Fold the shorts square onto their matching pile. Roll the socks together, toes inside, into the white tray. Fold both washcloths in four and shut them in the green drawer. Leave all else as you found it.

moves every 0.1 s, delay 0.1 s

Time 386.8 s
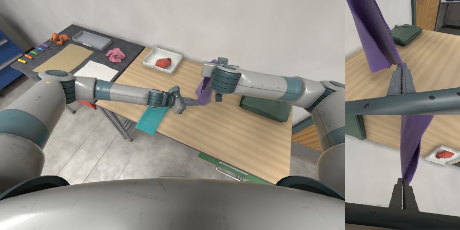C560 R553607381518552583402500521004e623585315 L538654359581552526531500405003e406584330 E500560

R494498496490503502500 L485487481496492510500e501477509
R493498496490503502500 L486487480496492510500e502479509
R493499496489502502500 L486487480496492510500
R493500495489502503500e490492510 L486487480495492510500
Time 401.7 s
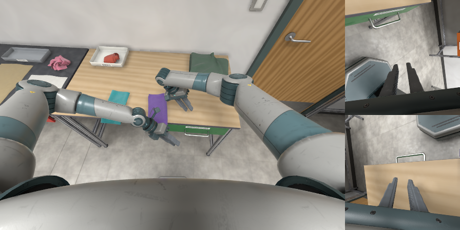C560 R529678364553583482422556527029e562594330 L509681311565572478568431476023e393590321 E500560

B487497483
hold
hold
hold
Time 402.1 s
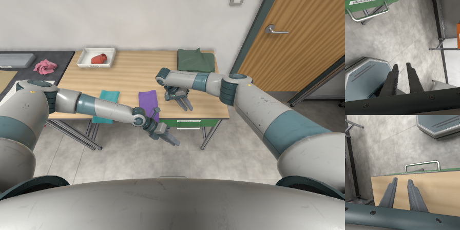C560 R529679365553583481422556527029e559594332 L509681311565572477568431476023e392590321 E500560

hold
hold
hold
hold
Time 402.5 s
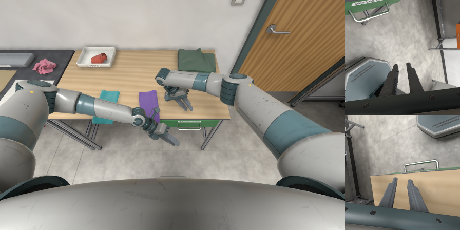C560 R529678364553583482422556527029e560594331 L509681310565572477568431476023e392590320 E500560

hold
hold
R501499499
hold
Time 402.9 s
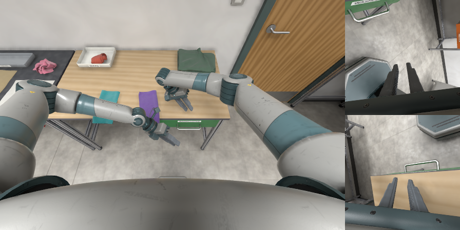C560 R529679364553583481422556527029e560594331 L509681310566572477568431476023e392590320 E500560

hold
L501499498500500500503
R501499498501501501500 L499499499501500500500
R501500497502502501500 L497499499502500501500
